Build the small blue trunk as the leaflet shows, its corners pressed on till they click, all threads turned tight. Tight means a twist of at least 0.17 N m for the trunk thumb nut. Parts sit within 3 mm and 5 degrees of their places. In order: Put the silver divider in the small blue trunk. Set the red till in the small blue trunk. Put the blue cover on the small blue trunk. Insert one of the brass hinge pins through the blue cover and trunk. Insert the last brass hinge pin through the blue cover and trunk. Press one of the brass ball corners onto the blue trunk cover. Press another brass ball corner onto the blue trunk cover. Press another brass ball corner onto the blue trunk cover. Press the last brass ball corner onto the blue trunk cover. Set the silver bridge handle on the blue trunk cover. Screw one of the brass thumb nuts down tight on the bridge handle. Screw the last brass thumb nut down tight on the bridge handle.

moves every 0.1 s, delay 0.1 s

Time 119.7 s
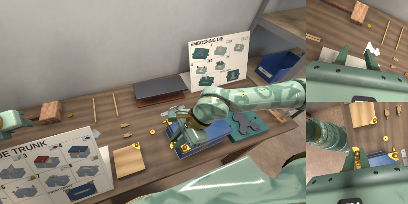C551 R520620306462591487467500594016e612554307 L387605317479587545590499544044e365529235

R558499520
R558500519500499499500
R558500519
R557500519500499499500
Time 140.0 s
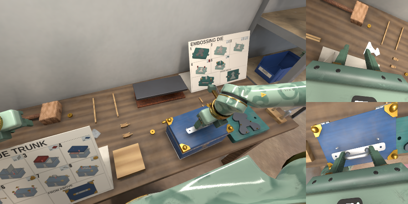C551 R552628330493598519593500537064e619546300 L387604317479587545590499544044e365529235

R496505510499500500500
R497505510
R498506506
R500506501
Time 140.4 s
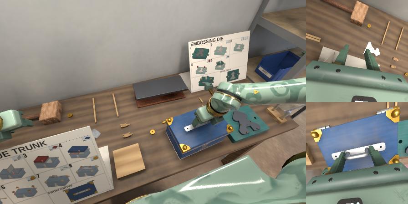C551 R550630334493598518593500537064e617547303 L387604317479587545590499544044e365529235

R500506499
R500507499
R500506499
R500505500
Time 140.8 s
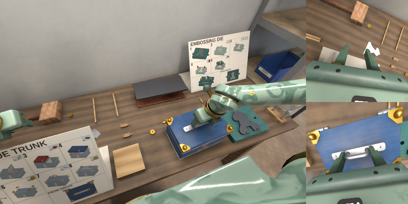C551 R550633334493598518593500537064e616549304 L387604317479587545590499544044e365529235

hold
hold
hold
R501500499500500499517
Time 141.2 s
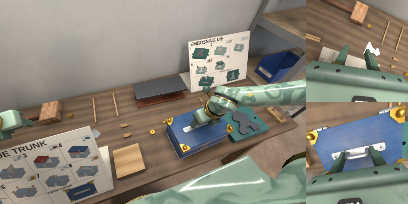C551 R550635335492598518593500537064e616549304 L387604317479587545590499544044e365529235

hold
hold
R500500500
R500496500
R500490500
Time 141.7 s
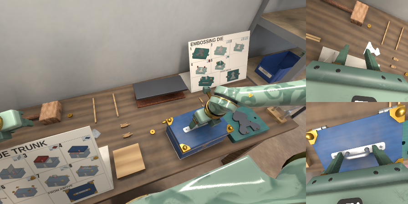C551 R550635334493598518593500537081e616550304 L387604317479587545590499544044e365529235

R500484500
R499479500
R494476500499496500496
R485474501499491500500
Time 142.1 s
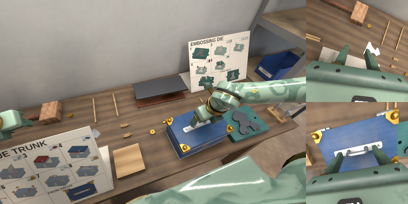C551 R550629334493598518593500537081e617547303 L387604317479587545590499544044e365529235

R471479502498485499491
R453488503497478498500
R442496505497475498491
R438499505497474498500
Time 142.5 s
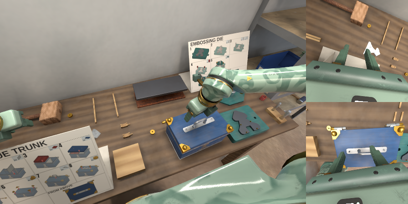C551 R538620336491599514582500557069e610548311 L387604318478587545590499544044e364529235

R440501505497474497493e444506537
R444505504498474497500
R452513503498473497495
R463524502498474497500
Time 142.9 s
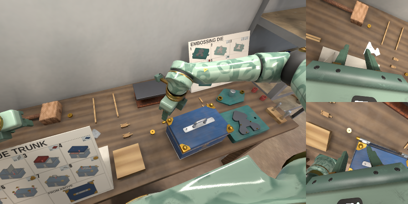C551 R512621338492600506554499584053e587552327 L387605317478587545590499544044e365529235

R476536502499474497500
R487548501500474498500
R495554499500475498497
R500552499500477497500
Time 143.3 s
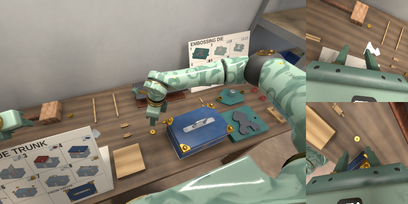C551 R500636339496600501517500599048e570558330 L387605317479587545590499544044e365529235

R502543499500482497500
R502530499501488499500
R502516500501494500500
hold
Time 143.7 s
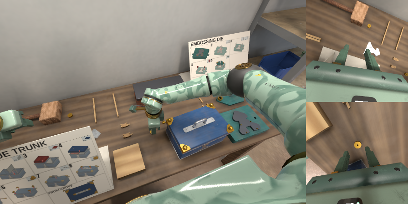C551 R500654339500600500490500599045e563566329 L387605317479587545590499544044e365529235

R501501500
R500500499500500500500
hold
R500503500500498500500
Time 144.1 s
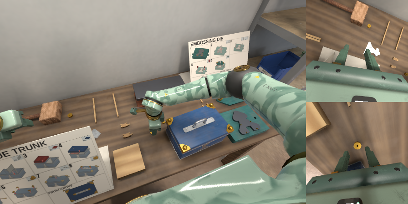C551 R500656339500600500488500599045e563567328 L387605317479587545590499544044e365529235

R499509501500494500500
R498515500500492500500
R498519501500493500500
R499518500500495500500
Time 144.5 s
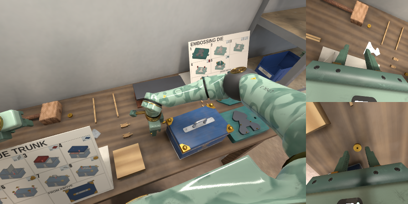C551 R499660339500600500481500598045e561568328 L387605317479587545590499544044e365529235

R500513500
R501507500
R501503499
hold
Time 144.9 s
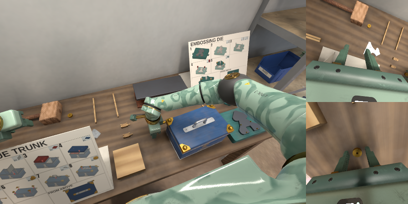C551 R499666340500600500476500597045e558572326 L387605317479587545590499544044e365529235

hold
R500499500500500500460
R500499500500500500460
R500500500500500500473
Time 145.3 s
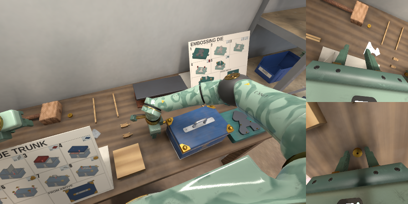C551 R499666339500600500476500597027e558572326 L387605317479587545590499544044e365529235

R500500500
hold
hold
R500493500
R500485500500498500500
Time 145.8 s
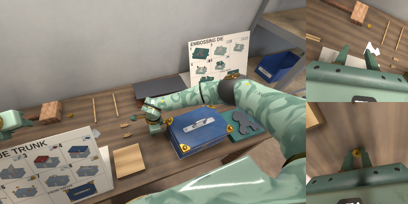C551 R499666339500600500476500597022e558572326 L387605317479587545590499544044e365529235

R500472500500494500500
R500460500500489500500
R500449500500482500500
R500443499500478500500
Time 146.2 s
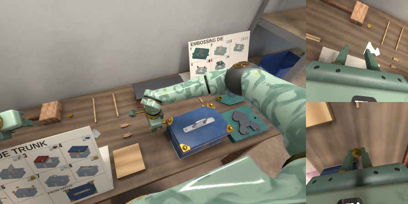C551 R499652340500600500464500593022e561564329 L387605317479587545590499544044e365529235

R501440499499476500500
R503440500499476499500
R509447501500476499500
R517455501500476500500
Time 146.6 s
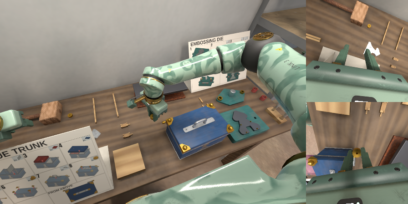C551 R500627340500600500434500575022e566547334 L387605317479587545590499544044e365529235

R529467502500476500500
R540477504500476500500
R550488505499476499500
R557495505499476499500
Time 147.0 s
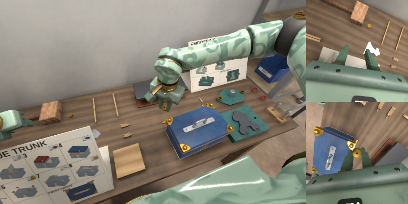C551 R514614341499600500412499548022e579535332 L387605317479587545590499544044e365529235

R561499506500475500500
R562500506500476499500
R562500506500476499500
R560501505500476499500
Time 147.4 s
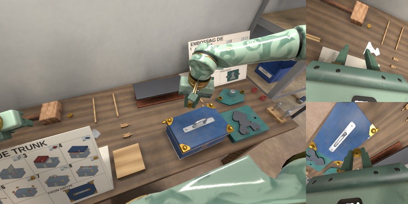C551 R540613343500600500401500513022e600532321 L387605317479587545590499544044e365529235

R554507505500476499500
R545516504500477499500
R531527503500478499500
R517534502500480500500
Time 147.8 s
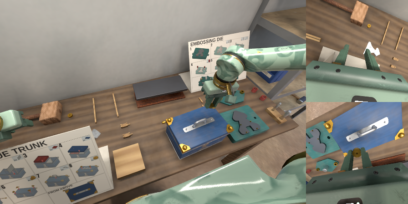C551 R561618345500600499402500478022e614533309 L387604318479587545590499544044e365529235

R506530501501486500500
R501520500501492500500
R500509499500496500500
hold
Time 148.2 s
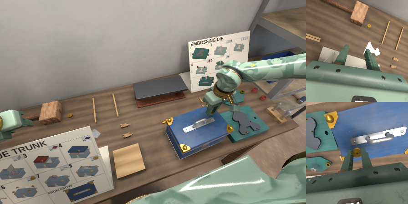C551 R563630345500600499408500460022e613536309 L387605317479587545590499544044e365529235

hold
hold
R502501495500497500500
R505504491501493499500
R506506489501492499500
